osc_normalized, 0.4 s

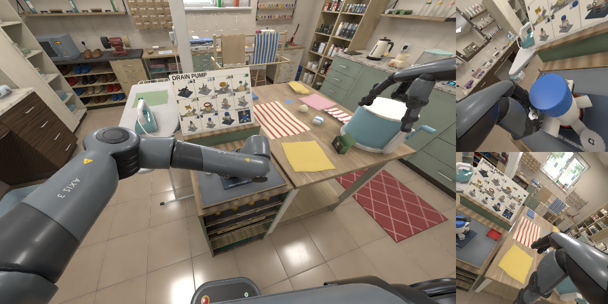R 422 -437 417, 0 0 -100, 100 0 0, 96, tips 17 -13 122, 29 106 123, 6 107 125, -13 40 67. L 511 -51 104, 0 0 -100, -48 -88 0, 15, tips 17 -31 123, 25 -65 125, 6 -61 124, -13 -40 60. Base. Head -6 46. Camera 131 -10 619, 70 -8 -71, -11 -99 0

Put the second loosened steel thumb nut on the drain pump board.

[0.000, 0.000, 0.000, 0.000, 0.000, 0.000, -1.00, 0.000, 0.000, 0.000, 0.000, 0.000, 0.000, 0.000, 0.000, 0.000, 0.000, 0.000, 0.000, 0.002, 0.000, 0.007, 0.000, 0.002, 0.011, 0.99, 0.000, 0.000, 0.000, 0.000, 0.005, -0.006, 0.000, 0.000, 0.000, -0.001, -0.009, -0.016, 0.000, 0.000, 0.000, 0.000, 0.000]
